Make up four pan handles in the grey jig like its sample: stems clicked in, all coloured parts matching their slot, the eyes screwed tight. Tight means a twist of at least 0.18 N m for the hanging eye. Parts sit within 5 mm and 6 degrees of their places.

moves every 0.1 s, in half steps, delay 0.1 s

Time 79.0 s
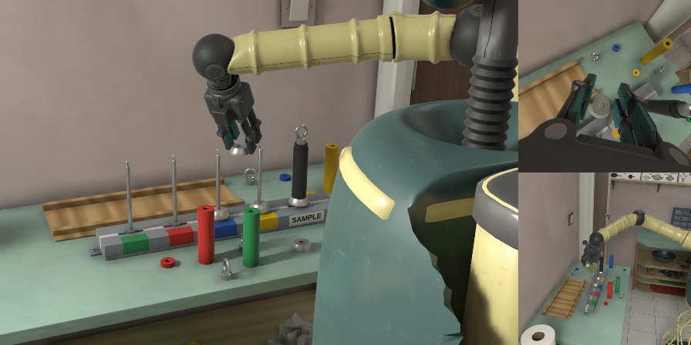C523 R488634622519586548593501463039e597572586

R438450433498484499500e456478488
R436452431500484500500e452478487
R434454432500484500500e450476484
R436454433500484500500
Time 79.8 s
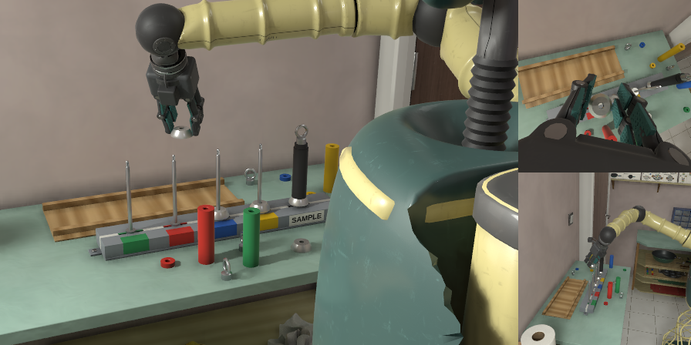C523 R462619594507585553599500487039e577563580

R497540497
R503522503
hold
hold
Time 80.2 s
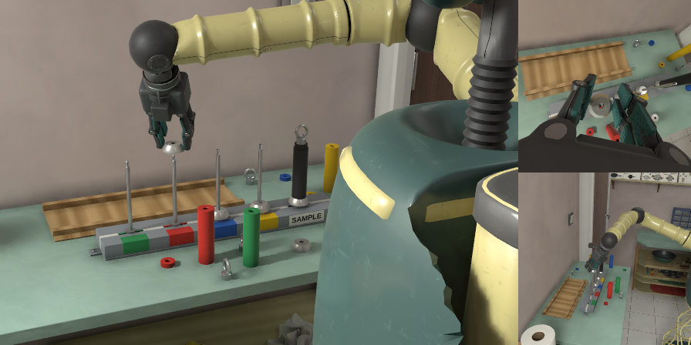C523 R461625594506585552599501488039e577565581

hold
R502514501
R502528499500498500500
R501538496
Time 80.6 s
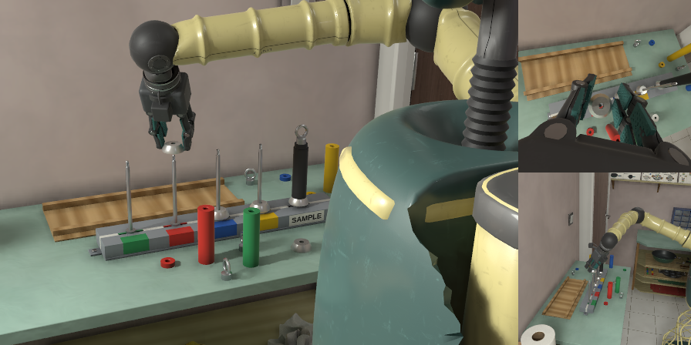C523 R461627594505585552599501489039e577567581

R501544498e496526507
R500562500e493540511
R500580500
R500592500
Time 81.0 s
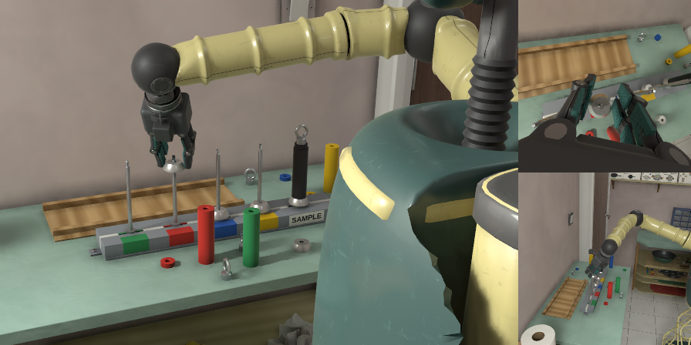C523 R461638594505585552599501489039e576574583

R500590500502500501500
R501580498
R501566498500500500500
R501546498
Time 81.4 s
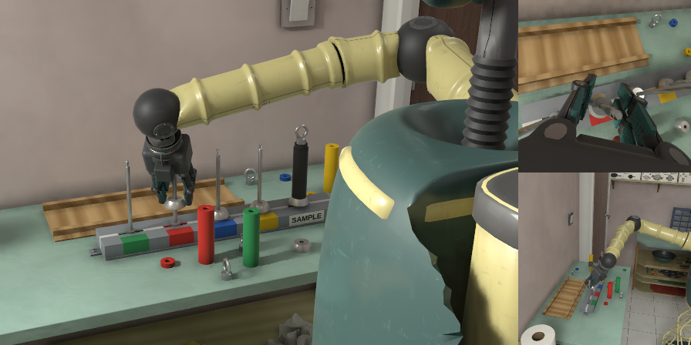C523 R461657594505585553599501489039e574583585

R501528498
R501514498
hold
hold
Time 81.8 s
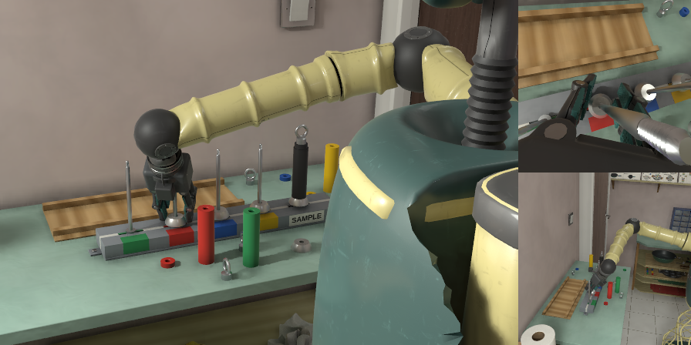C523 R461663593505585553599501489039e574585585

R500500500500500500523
hold
hold
hold
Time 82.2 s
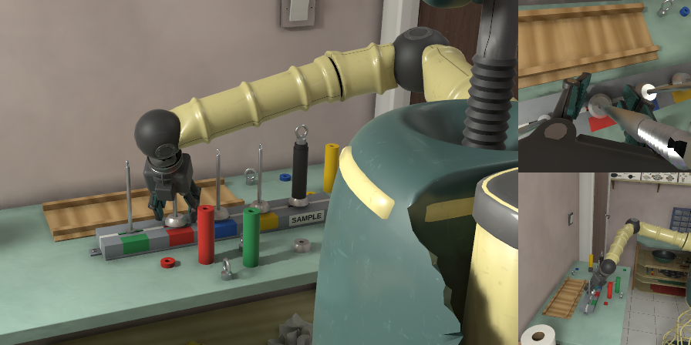C523 R462663594505585553599501489062e574585585

R499494498
R497474487
R498452477
R499426475500498500500e504468495
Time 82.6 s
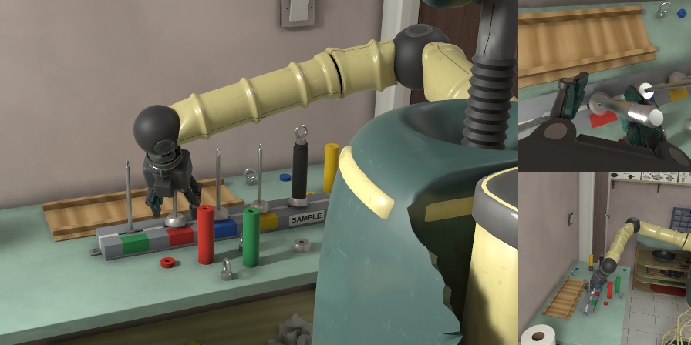C523 R461656590505585553599501489062e574582584

R499408481
R501398490500498500500
R507396496501496498500
R523400498498494499500
